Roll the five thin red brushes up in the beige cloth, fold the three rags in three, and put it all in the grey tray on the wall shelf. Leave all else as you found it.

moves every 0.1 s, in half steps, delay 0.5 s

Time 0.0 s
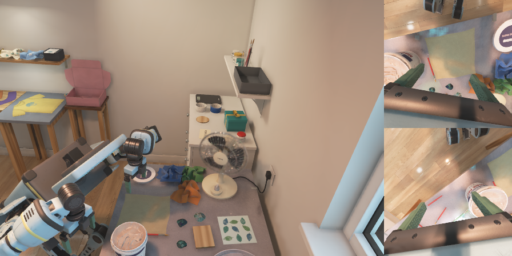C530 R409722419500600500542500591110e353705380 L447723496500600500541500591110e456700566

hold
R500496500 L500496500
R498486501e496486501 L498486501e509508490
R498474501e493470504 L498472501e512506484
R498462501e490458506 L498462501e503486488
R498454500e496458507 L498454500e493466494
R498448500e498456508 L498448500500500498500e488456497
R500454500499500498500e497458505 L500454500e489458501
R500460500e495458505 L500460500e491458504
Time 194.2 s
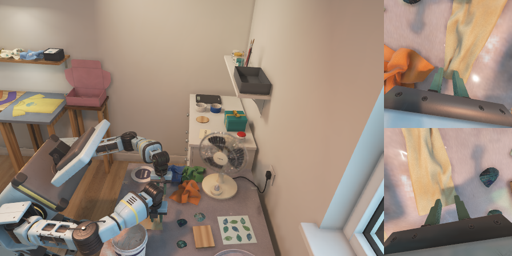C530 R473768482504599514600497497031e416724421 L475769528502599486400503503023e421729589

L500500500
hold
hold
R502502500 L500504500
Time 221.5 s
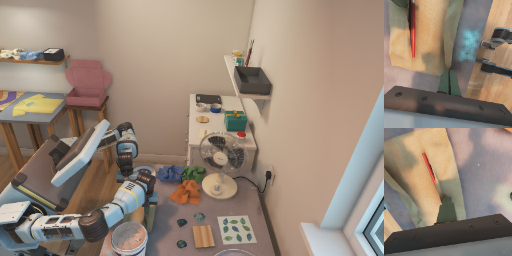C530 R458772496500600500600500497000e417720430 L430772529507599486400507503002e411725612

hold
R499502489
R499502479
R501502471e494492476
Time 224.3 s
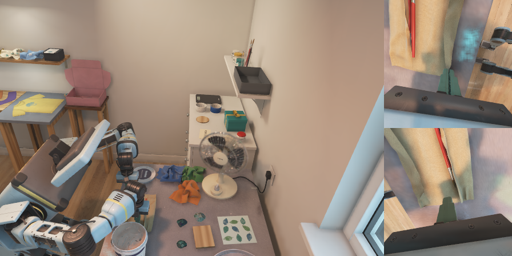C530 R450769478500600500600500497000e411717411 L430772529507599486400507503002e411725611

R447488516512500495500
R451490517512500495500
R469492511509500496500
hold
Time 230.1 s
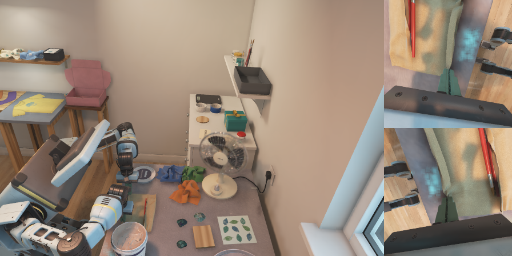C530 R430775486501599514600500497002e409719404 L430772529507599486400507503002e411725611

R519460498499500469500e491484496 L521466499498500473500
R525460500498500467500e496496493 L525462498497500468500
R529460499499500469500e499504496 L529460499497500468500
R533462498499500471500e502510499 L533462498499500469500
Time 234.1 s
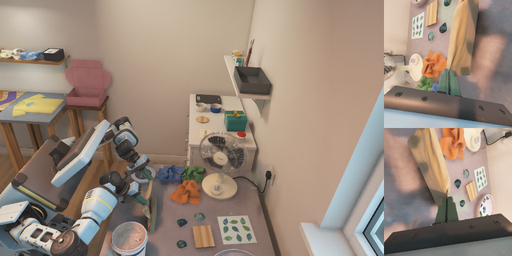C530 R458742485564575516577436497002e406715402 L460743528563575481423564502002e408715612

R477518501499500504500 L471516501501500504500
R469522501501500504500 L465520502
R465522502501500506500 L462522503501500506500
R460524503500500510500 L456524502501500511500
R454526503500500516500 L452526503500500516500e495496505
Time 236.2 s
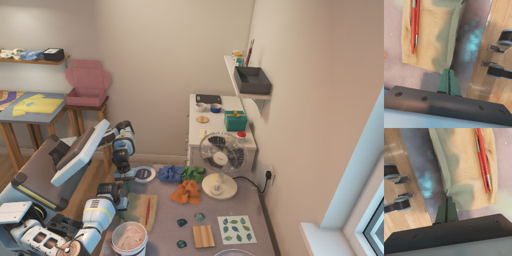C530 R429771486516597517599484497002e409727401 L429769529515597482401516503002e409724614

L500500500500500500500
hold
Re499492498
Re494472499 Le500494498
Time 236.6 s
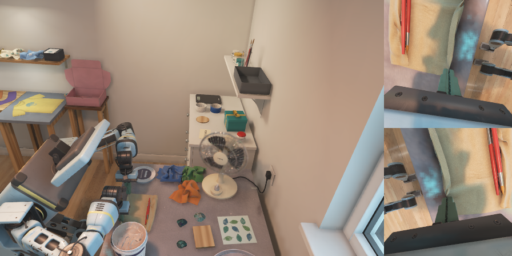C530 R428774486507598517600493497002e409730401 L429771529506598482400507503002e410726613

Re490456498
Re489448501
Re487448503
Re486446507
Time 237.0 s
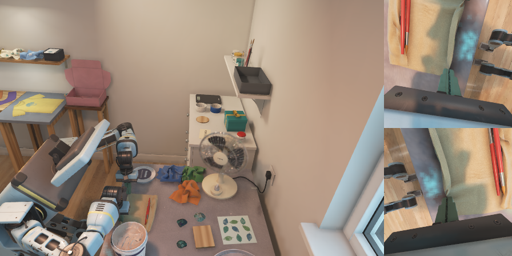C530 R428775486508598517600493497002e409729401 L429771529506598482400507503002e410726613

Re488458505
hold
R500500500
hold
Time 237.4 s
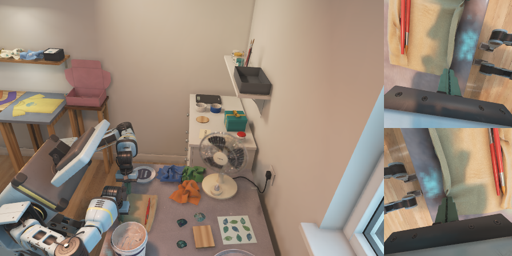C530 R428775486508598517600493497002e407719401 L429771529506598482400507503002e410725613

hold
hold
R500498500500500500520
R500496500e502506500
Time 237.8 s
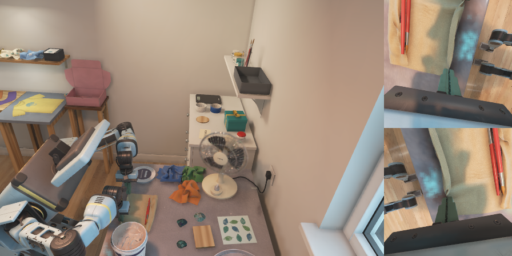C530 R428774486508598517600493497002e405714402 L429771529506598482400507503002e410725613

R500486500e502510499
R500476500e501508496
R500470500
R502472500
R502482500
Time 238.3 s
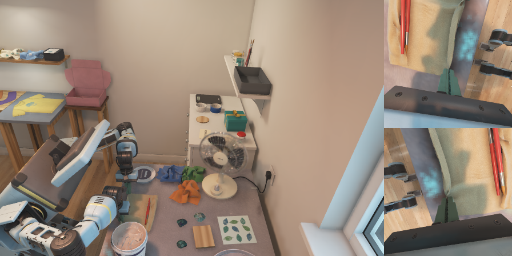C530 R428774486508598517600493497018e406714402 L429771529506598482400507503002e410725613

hold
hold
hold
R524492504498500501478
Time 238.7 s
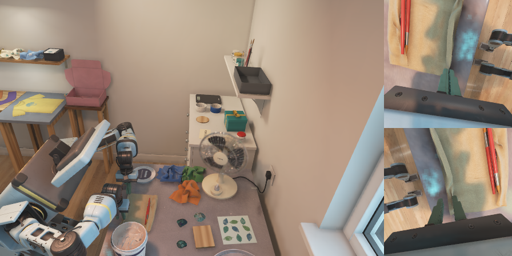C530 R428769486508598517600493497022e405714401 L429771529506598482400507503002e410725613

R547482510497500505500
R560480515497500505500
R561484519495500505500
R562490524493500502500
R563496530493500502500e523494563
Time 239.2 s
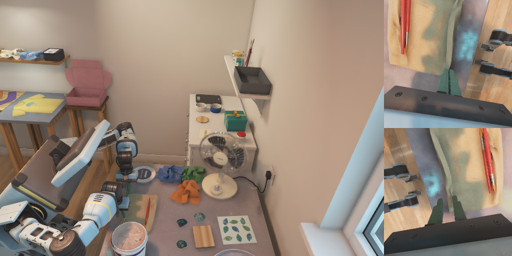C530 R428768486507598517600493497022e406714403 L429771529506598482400507503002e410725613

R566502533491500502500
R568504535491502502500
R564508534493502502500
R560508533493500502500
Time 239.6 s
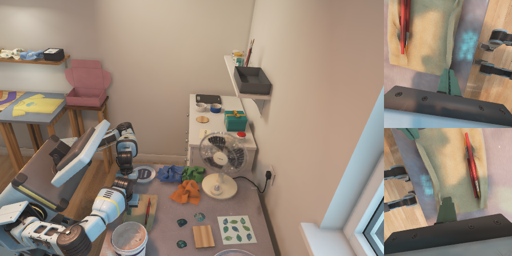C530 R441764490503599514600497497000e411714412 L429771529506598482400507503002e410725613

R552510529492500500500
R543514525492500498500
R534516521492500498500
R527516515494500499500
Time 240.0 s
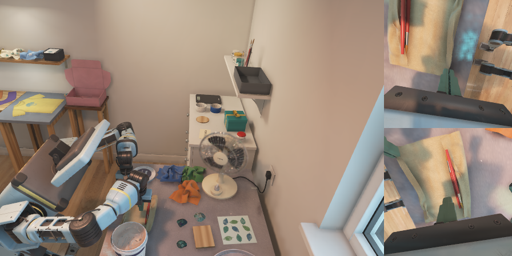C530 R455764497501600508600500497000e416715428 L429771529506598482400507503002e410725613

R517518513496500499500
R508518508
R501518504
R495516503
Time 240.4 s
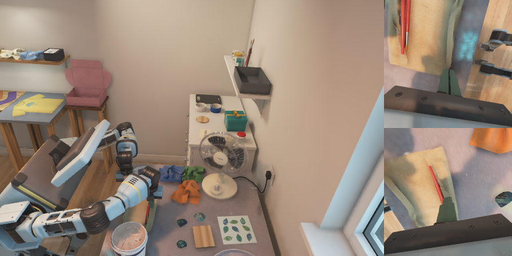C530 R465766503500600502600500497000e418717443 L429771529506598482400507503002e410725613

R489512501
R484506500
R482502500
R481498502
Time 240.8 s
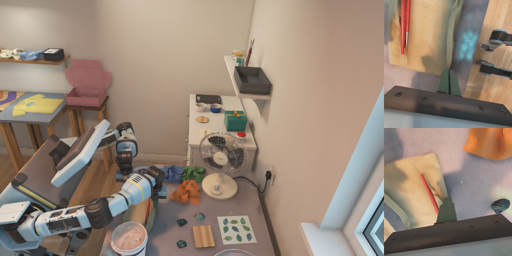C530 R468770505500600500600500497000e418720447 L429771529506598482400507503002e410725613

R484496500
R486494499
R486494497
R488494497
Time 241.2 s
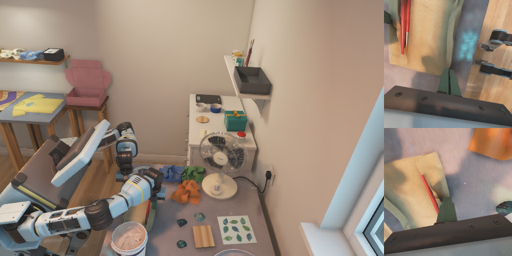C530 R466772506500600500600500497000e418720444 L429771529506598482400507503002e410725613

R488494497
R489496495
R490498491
R493500488
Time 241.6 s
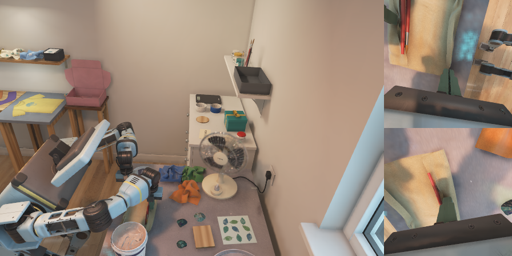C530 R462771505500600500600500497000e418719442 L429771529506598482400507503002e410725613

R494500484
R497500479
R498500473
R501500471e494492474
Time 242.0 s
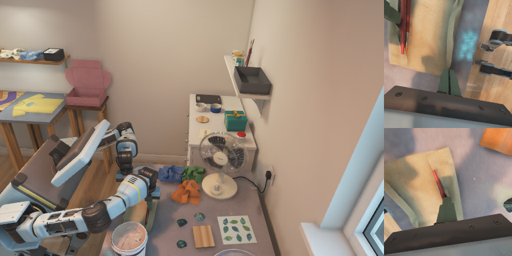C530 R460770504500600500600500497000e418718439 L429771529506598482400507503002e410725613

R501500469
R499500469
R499500469
R501500471
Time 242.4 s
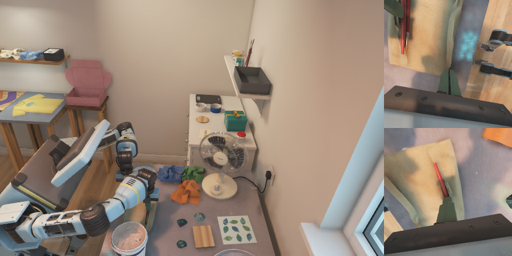C530 R459770501500600500600500497000e417717434 L429771529506598482400507503002e410725613

R500500484
R499500494
hold
hold
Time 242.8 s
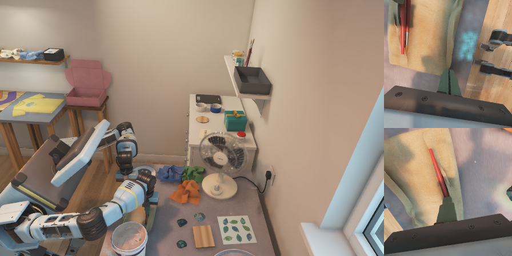C530 R459771494500600500600500497000e416716429 L429771529506598482400507503002e410725613

R492496515500500498515
R483494529
R479494536499500496500
R481498534499500496500
R484500533501500496500
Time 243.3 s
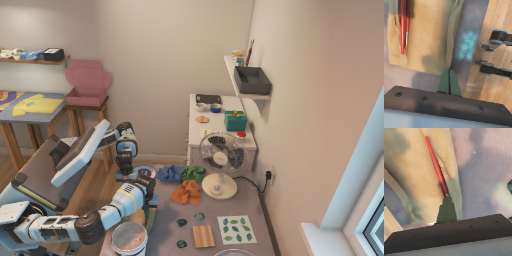C530 R459770491500600500600500497000e416716427 L429771529506598482400507503002e410725613

R484504531501500496500
R487508530501500496500
R489512526
R493514519500500498500
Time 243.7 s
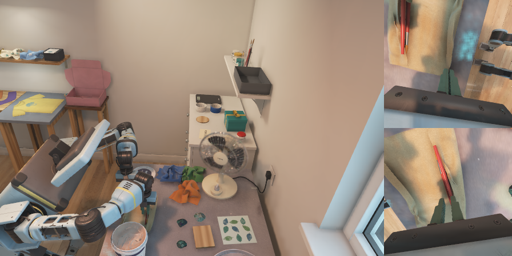C530 R455769497503600500600497497015e416715430 L429771529506598482400507503002e410725613

R495514511
R497514503
R500514500
R502512500
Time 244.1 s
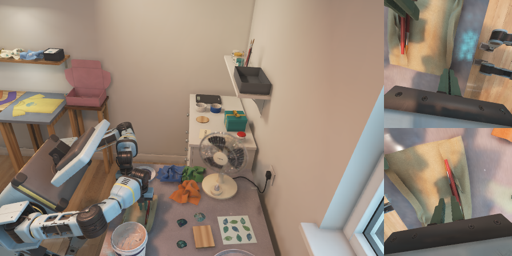C530 R452771503505600500600495497015e417715434 L429771529506598482400507503002e410725613

R500510500
R500506500
R500506500
hold
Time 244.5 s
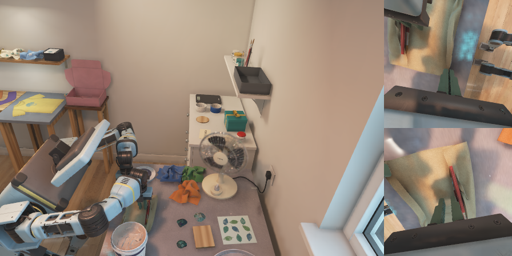C530 R451774505506600500600494497015e417716434 L429771529506598482400507503002e410725613

hold
hold
hold
R504502499500500500507
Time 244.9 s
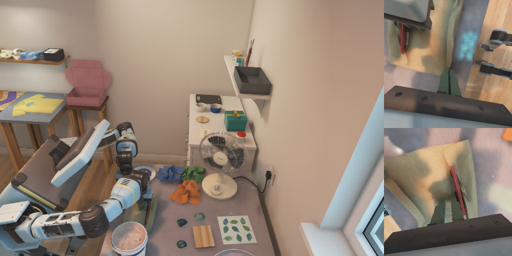C530 R452775505506600500600494497015e417717434 L429771529506598482400507503002e410725613

R506502499
hold
R502502500
hold
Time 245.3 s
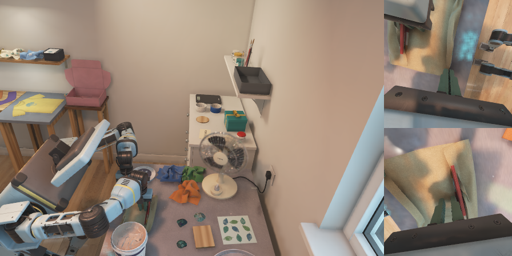C530 R452776505506600500600494497015e417717435 L429771529506598482400507503002e410725613

hold
hold
hold
R504502499500500500507
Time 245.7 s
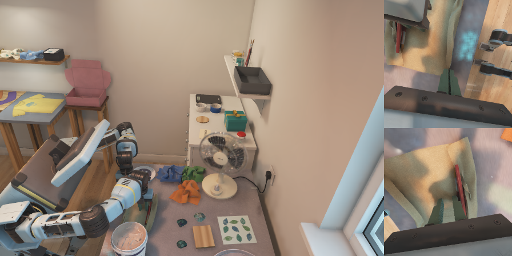C530 R452776505506600500600494497022e417717435 L429771529506598482400507503002e410725613

R506502499
hold
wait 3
R500492498
R500484498
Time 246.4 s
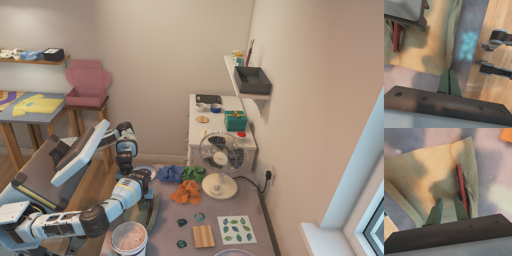C530 R453776505506600500600494497029e418718435 L429771529506598482400507503002e410725613

R499478498500500500500
R499478498
R499486498
hold
R500500500
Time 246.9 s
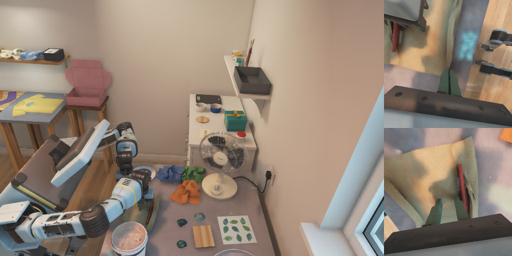C530 R453775505506600500600494497029e417717435 L429771529506598482400507503002e410725613

hold
R498498500500500502521e496492499
R487492486504500501500
R474486471506500501500
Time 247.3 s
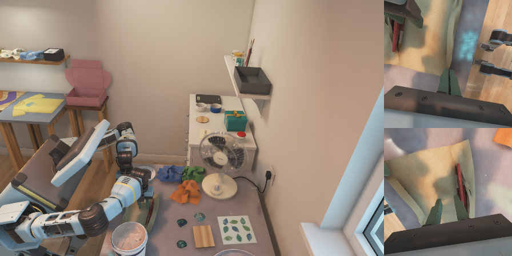C530 R453771505506600500600494497029e417716435 L429771529506598482400507503002e410725613

R468482461508500502500
R468484461508500502500
R465486465508500502500
R463488466508498502500
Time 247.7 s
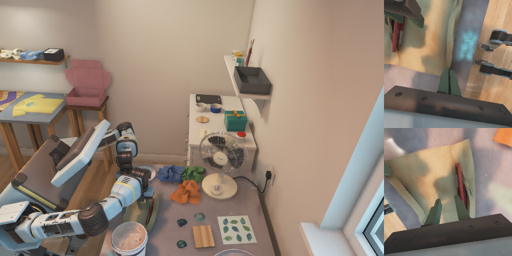C530 R452771504505600501600495497046e416714433 L429771529506598482400507503002e410725613

R457492467507498504500
R453494466509500504500
R447498466509500504500
R448502471509500504500
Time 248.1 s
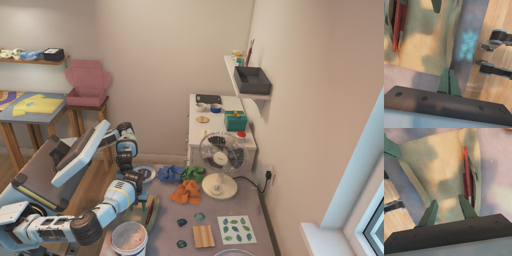C530 R445767496504600507600496496050e413713420 L429771529506598482400507503002e410725613

R467502484e483500467
R489500495501500502500
hold
hold
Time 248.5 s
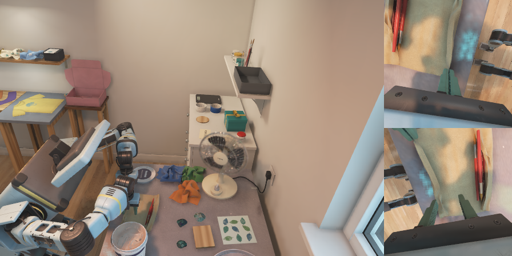C530 R435766488502599513600498497050e409714408 L429771529506598482400507503002e410725613

hold
hold
R496510493
R493520486498500500500
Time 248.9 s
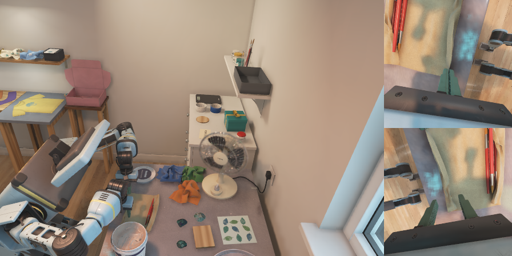C530 R430766486501599516600500497050e407714404 L429771529506598482400507503002e410725613

R492524482 L500500500
R491522485498500501500
R494520490
R499520498
R500518500
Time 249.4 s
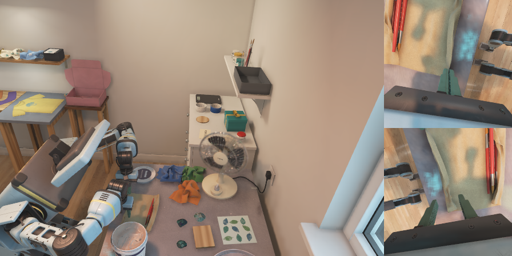C530 R430767485501599515600500497050e406715403 L429771529506598482400507503002e410725613

R498516500
R498510500
R500504500
hold
